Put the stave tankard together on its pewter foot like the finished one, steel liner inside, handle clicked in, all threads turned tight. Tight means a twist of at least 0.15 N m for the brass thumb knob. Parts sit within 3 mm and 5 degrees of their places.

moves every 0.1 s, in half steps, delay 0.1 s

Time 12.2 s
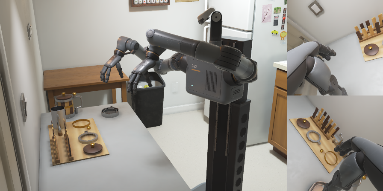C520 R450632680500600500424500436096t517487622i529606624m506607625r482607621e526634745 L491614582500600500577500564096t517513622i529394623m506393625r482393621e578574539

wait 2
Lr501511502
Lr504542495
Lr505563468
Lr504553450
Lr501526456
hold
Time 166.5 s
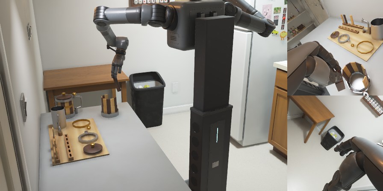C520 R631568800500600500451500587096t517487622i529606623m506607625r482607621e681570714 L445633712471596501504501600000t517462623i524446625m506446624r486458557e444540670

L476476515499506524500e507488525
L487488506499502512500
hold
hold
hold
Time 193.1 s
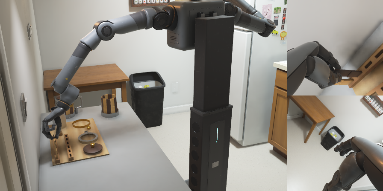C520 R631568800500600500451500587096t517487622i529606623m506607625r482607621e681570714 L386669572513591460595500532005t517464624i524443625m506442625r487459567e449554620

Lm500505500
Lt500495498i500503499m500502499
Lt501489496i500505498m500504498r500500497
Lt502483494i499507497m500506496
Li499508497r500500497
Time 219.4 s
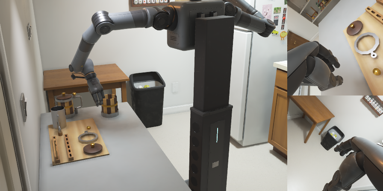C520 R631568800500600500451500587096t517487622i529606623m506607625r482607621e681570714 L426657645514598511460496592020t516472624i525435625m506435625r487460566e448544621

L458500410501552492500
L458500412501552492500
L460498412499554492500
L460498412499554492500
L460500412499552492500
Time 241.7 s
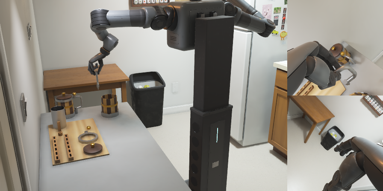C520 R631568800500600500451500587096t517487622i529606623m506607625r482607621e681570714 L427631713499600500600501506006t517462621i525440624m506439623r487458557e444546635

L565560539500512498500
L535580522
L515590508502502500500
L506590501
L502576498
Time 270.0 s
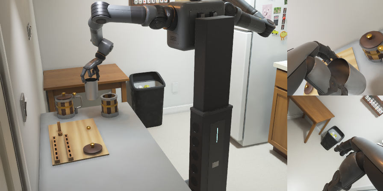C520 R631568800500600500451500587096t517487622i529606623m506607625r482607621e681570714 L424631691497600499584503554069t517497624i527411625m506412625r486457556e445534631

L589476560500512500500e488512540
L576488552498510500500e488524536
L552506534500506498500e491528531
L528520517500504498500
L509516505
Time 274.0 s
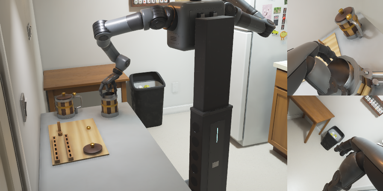C520 R631568800500600500451500587096t517487622i529606623m506607625r482607621e681570714 L438663701499600497588502548072t516499623i527410625m506411625r486457556e443558650

Lt500502500i500498499m500498500
Lt500503500i500497500m500497500
Lt500508500i501493500m500492500r500501504
Lt500505500r500501505
L500500500t501502500r500501505
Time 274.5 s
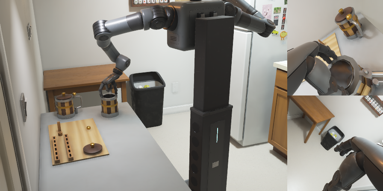C520 R631568800500600500451500587096t517487622i529606623m506607625r482607621e681570714 L439663701499600497588503548087t516506623i528403625m506403625r487458560e443558650

Lr500501505
Lr500501505
Lr500501504
hold
hold
L500490500r500500501
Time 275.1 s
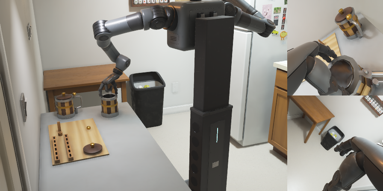C520 R631568800500600500451500587096t517487622i529606623m506607625r482607621e681570714 L439663701499600497588503548086t517505623i528402625m506402625r487460566e443558650

L500470500
L492462485500492500500
L481470458500478500500
L471492435500464500500t500493500i499506500m500505500
L463516418500454500500t500488500i499512500m500511500
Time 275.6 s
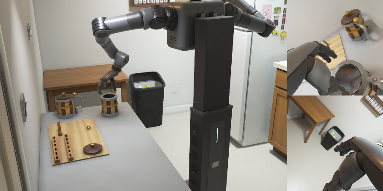C520 R631568800500600500451500587096t517487622i529606623m506607625r482607621e681570714 L436656695499600497582502558086t517505623i528403625m506402625r487460567e443552644

L457532408502452500500t500487500i499512500m500512500
L455536404502454500500t500488500i499512500m500512500
L455536400502460500500t500488500i499512500m500512500
L454538398502466500500t500488500i499511500m500512500
L454540398502472500500t500498500i500501500m500501500
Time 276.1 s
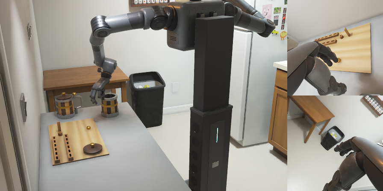C520 R631568800500600500451500587096t517487622i529606623m506607625r482607621e681570715 L423666666500600499548501588045t517484624i526423625m506422625r487460567e444551634

L454542398502478500500t500494499i500502499m500502499r500500498
L460548410500484500500t500499500i500503500m500503500r500500499
L471560435500488502500t500497500r500500501
L484560464i500500501m500501500r500500501
L492550485500498500500t500493499i500503499m500502499r500500499
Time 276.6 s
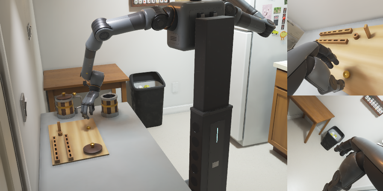C520 R631568800500600500451500587096t517487622i529606623m506607625r482607621e681570715 L413679646500600500535500594038t517481623i526427625m506426625r487460567e446558631

L498532496t500499500i500501500m500501500r500500499
L502512500t500495499i500504499m500504499r500500499
Lt499503501i500499501m500500501r500500501
Li500499500
L500500500
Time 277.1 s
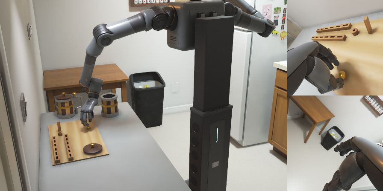C520 R631568800500600500451500587096t517487622i529606623m506607625r482607621e681570714 L413685645500600500535500594033t517478623i526428625m506428624r487460566e446561632

L498508500t500501500
L498524500
L500532500t500498499m500501499
L500530500t501494499i500502500m500503499r500500499
L500520500t500498500m500503500r500501500
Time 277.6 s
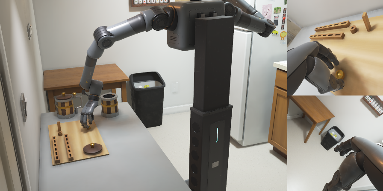C520 R631568800500600500451500587096t517487622i529606623m506607625r482607621e681570714 L413690645500600500535500594035t517479623i526427624m506427624r487460567e447567634

Lt500499500i500501500m500501500r500501500
Lt500495499i500503499m500503499r500500499
Lt500497500i500504500m500504500r500499500
L500500500t500497500
Lt500499501i500503501m500503501r500500501
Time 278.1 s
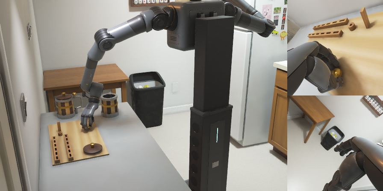C520 R631568800500600500451500587096t517487622i529606623m506607625r482607621e681570714 L413692645500600500535500594025t517473623i525432624m506432624r487460566e448568635

Lt500498500i500504500m500504500
Lt500497500i500505500m500505500
Lt500496500i500505500m500505500
Lt500499500i500505500m500501500
Lt500501500i500501500m500501500
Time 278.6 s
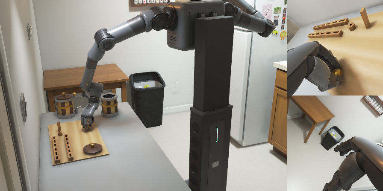C520 R631568800500600500451500587096t517487622i529606623m506607625r482607621e681570714 L413692645500600500535500594018t517472624i525437625m506437625r487460567e448568635

Lt500495499i500502499m500503499r500500499
Lt501489498i500503499m500505498r500500497
Lt501490498
Lt501490498i500504499m500505498r500500497
Li500505499m500506498r500500497
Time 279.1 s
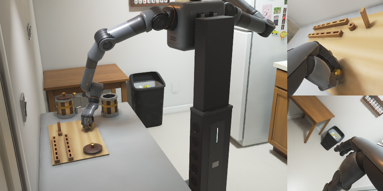C520 R631568800500600500451500587096t517487622i529606623m506607625r482607621e681570714 L413692645500600500535500594017t517470624i525438625m506437625r487460564e448568635

Lr500500497
Lr500500497
Lt501490497i500505498r500500497
hold
L500502500t501489497r500499497
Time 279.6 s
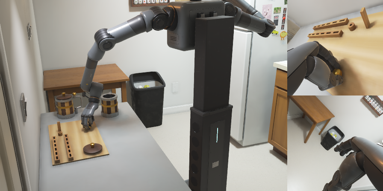C520 R631568800500600500451500587096t517487622i529606623m506607625r482607621e681570714 L413692645500600500535500594016t517470624i525438625m506438625r487460560e448568635

Lm500506498
L500502500
Li500506499r500499499
Lt501488497r500498499
Lt501487496m500507497
L500490500
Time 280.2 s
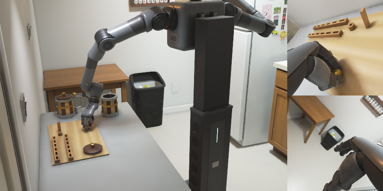C520 R631568800500600500451500587096t517487622i529606623m506607625r482607621e681570714 L413692645500600500535500594016t517470623i525438625m506438625r486457556e448568635

L500468500
L500442504500496500500
L503418512500488500500
L509414525500474500500
L515426545500458500500e492462505
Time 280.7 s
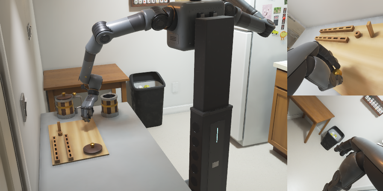C520 R631568800500600500451500587096t517487622i529606623m506607625r482607621e681570715 L414673649499600500521500598016t517470623i525438625m506438625r486457556e446555631

L520446556500446500500
L521464564500440498500
L522478566500438498500
L522482566500438500500
L523482564500436500500
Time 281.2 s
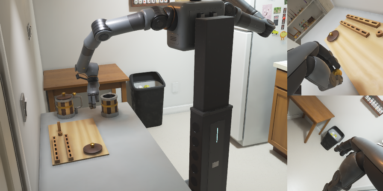C520 R631568800500600500451500587096t517487622i529606623m506607625r482607621e681570715 L420665665499600500470500595016t517470623i525438625m506438625r486457556e444557637

L523480566500436500500
L523480566500438500500
L523482564500438500500
L523482564502438500500
L523482564502438500500
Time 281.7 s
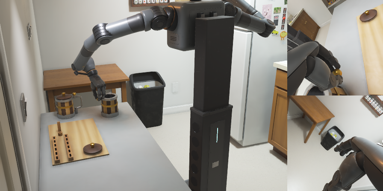C520 R631568800500600500451500587096t517487622i529606623m506607625r482607621e681570715 L426660683500600500421500561016t517470623i525438625m506438625r486457556e445562642

L523482562502438500500
L523482562502438500500
L523482564500438500500
L523482564500438500500
L523482564502438500500
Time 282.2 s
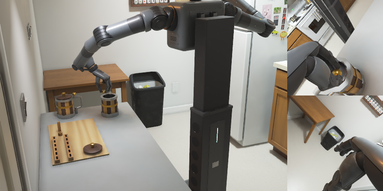C520 R631568800500600500451500587096t517487622i529606623m506607625r482607621e681570715 L434654702500600500400500500016t517470623i525438625m506438625r486457556e445564642

L523482564502438500500
L523488558502442500500
L520496552502448500500
L515508541502460502500
L511522523500476502500
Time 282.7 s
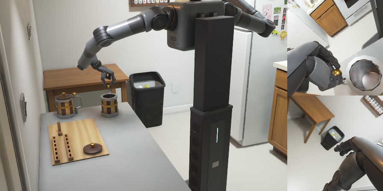C520 R631568800500600500451500587096t517487622i529606623m506607625r482607621e681570715 L439654716500600501411500454016t517470623i525438625m506438625r486457556e446565639

L505524511500488500500t500488497i500507498
hold
hold
hold
hold
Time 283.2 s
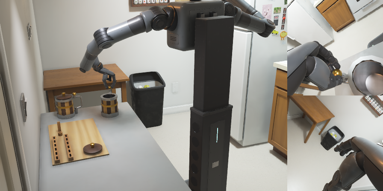C520 R631568800500600500451500587096t517487622i529606623m506607625r482607621e681570715 L439656717500600501413500451016t516471623i525439625m506438625r486457556e446567640

hold
hold
L500504500
L502510500
L502512500
L502512500
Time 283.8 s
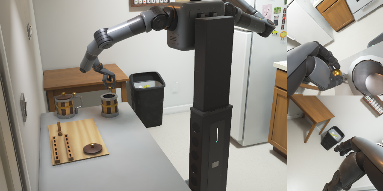C520 R631568800500600500451500587096t517487622i529606623m506607625r482607621e681570715 L439657717500600501413500451016t516471623i525439625m506438625r486457556e446568640

L502510500
L500510498
L500510500
L500512500
L500510500
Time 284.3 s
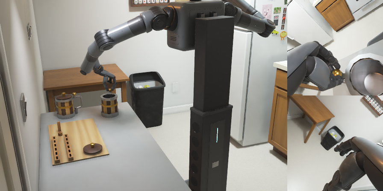C520 R631568800500600500451500587096t517487622i529606623m506607625r482607621e681570715 L439660717500600501413500451016t516471623i525439625m506438625r486457556e447570641

L502506500
L500498500
hold
L500500500t502486496i500505498m500506498
hold
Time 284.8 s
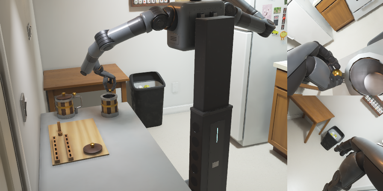C520 R631568800500600500451500587096t517487622i529606623m506607625r482607621e681571715 L439661717500600501413500451016t516471623i525439625m506438625r486457556e447570641

hold
hold
L500500500500518500500
L500500500500538500500
L500500500500558500500
L500500500500576500500
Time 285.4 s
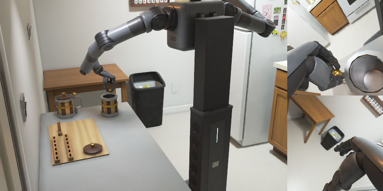C520 R631568800500600500451500587096t517487622i529606623m506607625r482607621e681570715 L439661717500600501403500476016t517470623i525439624m506438625r486457556e447571648

L500500500498586500500
L500500500498590502500
L500500500498590502500
L500500500498590500500
L500500500498590500500
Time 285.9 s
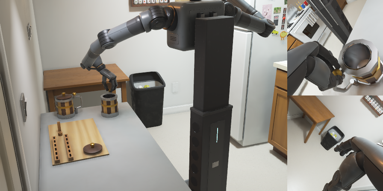C520 R631568800500600500451500587096t517487622i529606623m506607625r482607621e681570715 L439661717500600501417499556016t517471623i525439624m506438625r486457556e448571666

L500500500500592500500
L500500500500592500500
L500500500498590502500
L500500500498590502500
L500500500500590500500
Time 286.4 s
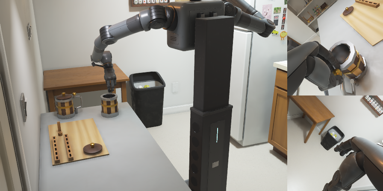C520 R631568800500600500451500587096t517487622i529606623m506607625r482607621e681570715 L439661718500600500489500599016t517470623i525439624m506438625r486457556e448565673

L500500500500590500500
L500500500500588500500
L500500500500588500500
L502500500500590502500
L502500500500588502500
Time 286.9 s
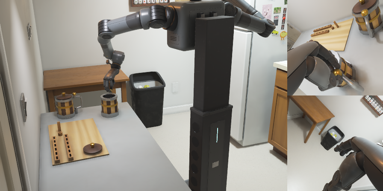C520 R631568800500600500451500587096t517487622i529606623m506607625r482607621e681570715 L439661718499600501569500573016t517470623i525439624m506438625r486457556e445557670

L500500500498588500500
L500500500498588500500
L502500500500588500500
L502500500502588500500
L500500500502588500500
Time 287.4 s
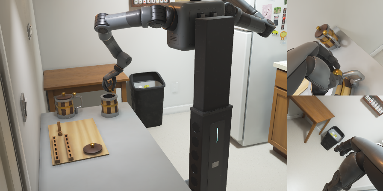C520 R631568800500600500451500587096t517487622i529606623m506607625r482607621e681570715 L439661718499600500600501505016t517470623i525439624m506438625r486457556e442548662

L500500500500588500500e496466460
L500500500500582500500t500491498i500505499m500505498
L500500498500566500500t500497499i500502499m500502499
L500500498500546500500t500501500i500499500m500499500
L500500500502522500500t500501500i500499500m500499500
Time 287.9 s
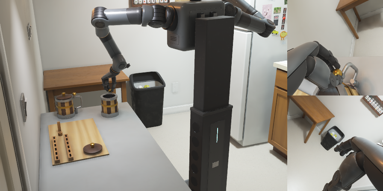C520 R631568800500600500451500587096t517487622i529606623m506607625r482607621e681571715 L439661718498600500577501436017t518471623i525438625m506437625r486457556e442541652

L500500500502506498500t500502500i500498500m500498500
Lt500502500i500498500m500498500
Lt500506500i501494500m500493500r500501502
Lt499504500r500501505
Lr500501505
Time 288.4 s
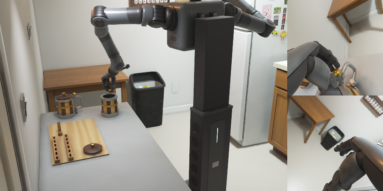C520 R631568800500600500451500587096t517487622i529606623m506607625r482607621e681571715 L439661718499600501573501432026t518475623i525433625m506432625r486457557e442541652

Li500498500m500499499r500501505
L500500500500488500500r500501505
L500502500500468500500m500501500r500501505
L500502500500442500500
L500500502500420500500e501522544
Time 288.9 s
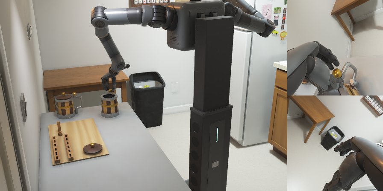C520 R631568800500600500451500587096t517487622i529606623m506607625r482607621e681571715 L439661718499600501584501446030t517477623i526430625m506430625r487459565e442544655

L498500502498406500500
L498500502498400500500
L498500500500398500500
L498500500500398500500
L498500500500398500500
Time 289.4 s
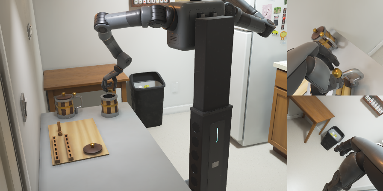C520 R631568800500600500451500587096t517487622i529606623m506607625r482607621e681570714 L439661718500600501591500542030t517477623i526430625m506430625r487459566e444553667

L498500500500398500500
L498500498500398500500
L498500498500398498500
L498500498500400498500
L500500498500400500500
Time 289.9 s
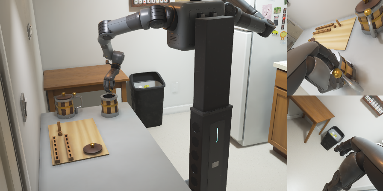C520 R631568800500600500451500587096t517487622i529606623m506607625r482607621e681570715 L439661718500600500524500597030t517477623i526430625m506430625r487459566e448564673

L500500496500400500500
L500500496502400500500
L498500498502398500500
L500500498500398500500
L500500498500400500500
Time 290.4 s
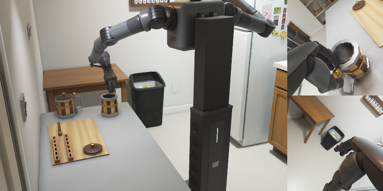C520 R631568800500600500451500587096t517487622i529606623m506607625r482607621e681570715 L439661718500600500433499575030t517477623i526430625m506430625r487459566e449571669

L500500496502400500500
L502500496502400500500
L502500498502400502500i500501500m500501500
L502500498502400502500t500495500i500505500m500506500
L502500500502402500500
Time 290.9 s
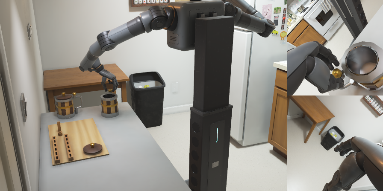C520 R631568800500600500451500587096t517487622i529606623m506607625r482607621e681570715 L439661717499600500402499478028t517476623i525431625m506432625r487459566e447572648

L502500500502416500500i500505500m500506500
L502500500502438502500t500496500i500505500m500501500
L502500500502464502500t500497500i500505500
Lt500496500i500503500
Lt500498500m500504499
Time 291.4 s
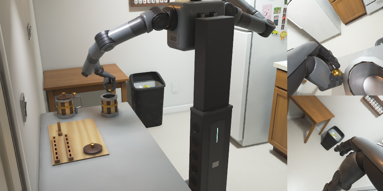C520 R631568800500600500451500587096t517487622i529606623m506607625r482607621e681570715 L439661717499600500425500434019t517471624i525437625m506434625r487459566e448569636

L500500502500500500500t501494499i500504499m500506498r500500499
Lt501492497i500505498m500507497r500500497
L500500500t501491497m500505498
L500500500502512500500t501490497i500506498m500507498r500500497
L500498500502530500500t501490498r500500497
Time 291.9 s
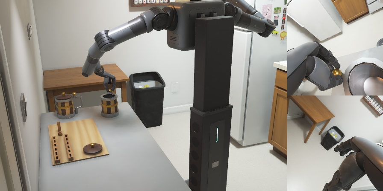C520 R631568800500600500451500587096t517487622i529606623m506607625r482607621e681570715 L439661717500600500424500435017t517470623i525438624m506436625r487459564e448570636

L498498500500552500500
L498500500498574502500t500489498r500500497
L498500500498588502500t500488497i499506499
L498500500498592500500t500487496i499507498m500507497r500499497
L498500502498594500500
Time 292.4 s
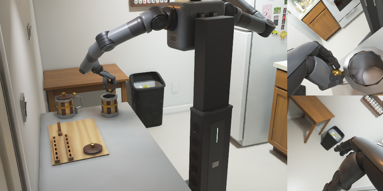C520 R631568800500600500451500587096t517487622i529606623m506607625r482607621e681570715 L439661717500600501400500500016t517470624i525438625m506437625r487459559e448573653

L500500502498596500500t500487496r500499498
L500500502500596500500r500499498
L500500502500594502500
L500500502498594502500
L500500502498596502500
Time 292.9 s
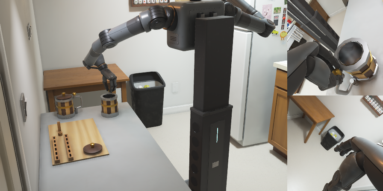C520 R631568800500600500451500587096t517487622i529606623m506607625r482607621e681570715 L438661717500600502431499573016t517470623i525439625m506437625r486457557e449570669

L500500502498596500500
L500500502500594500500
L502500502500594502500
L502500502500596502500
L502500502500596500500
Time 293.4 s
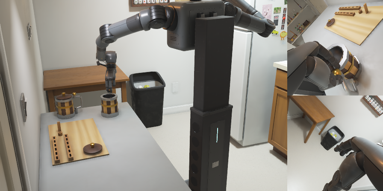C520 R631568800500600500451500587096t517487622i529606623m506607625r482607621e681570715 L438661718500600501524499597016t517470623i525439625m506437625r486457556e447563673

L502500502500594500500
L502500502500594500500e489464489
L502500500500594500500
L502500500500592502500
L502500500500592502500
